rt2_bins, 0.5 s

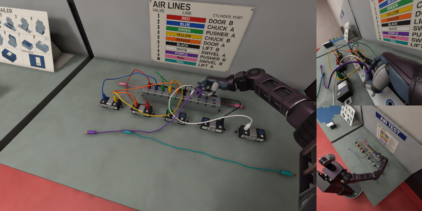R 565 -172 90, -36 74 -57, 91 42 -4, 3, tips 14 27 90, 16 48 92, 5 38 53, -8 36 47, -18 35 43. Base. Head 0 50. Camera 128 -3 531, 64 0 -77, 0 -100 0

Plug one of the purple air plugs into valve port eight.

0 128 128 123 128 128 128 255 129 130 127 129 126 127 128 128 128 128 128 128 128 128 128 128 128 128 128 128
